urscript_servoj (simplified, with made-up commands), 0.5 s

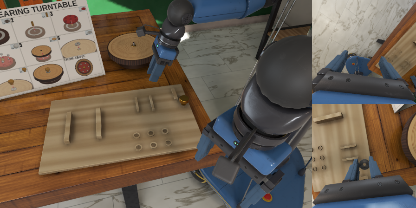R joints 7 -15 110 -6 -75 -164, 420 -280 89, 34 -14 -93, -38 -92 0, 31. L joints -5 18 97 5 -109 -168, 553 159 211, 10 -9 -99, 9 -99 10, 94. Torso joints 757. Base. Camera 760 265 584, -38 -60 -70, -84 55 -1
right: servoj([0.1242, -0.2537, 1.9244, -0.1025, -1.3018, -2.8649])
right: rq_move(172)
left: servoj([-0.0828, 0.3213, 1.6956, 0.0849, -1.9068, -2.9355])
left: rq_move(0)
set_torso([0.757])
set_base([0.000, 0.000, 0.0000])

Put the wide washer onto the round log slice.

right: servoj([0.4732, -0.2010, 1.9061, -0.1073, -1.3384, -2.8680])
right: rq_move(185)
set_base([0.000, 0.000, -0.0002])
